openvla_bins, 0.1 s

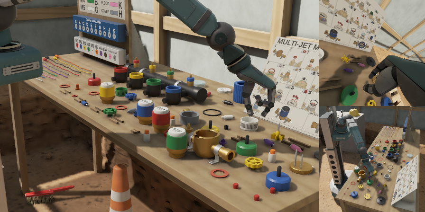R 272 16 1149, -1 95 32, 99 5 -12, 10, tips 15 29 124, 16 64 125, 6 43 74. Base. Camera 504, 1 -95 -32

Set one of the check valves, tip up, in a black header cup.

135 136 119 128 130 129 23 128 128 128 128 128 128 128 128 128 128 128 128
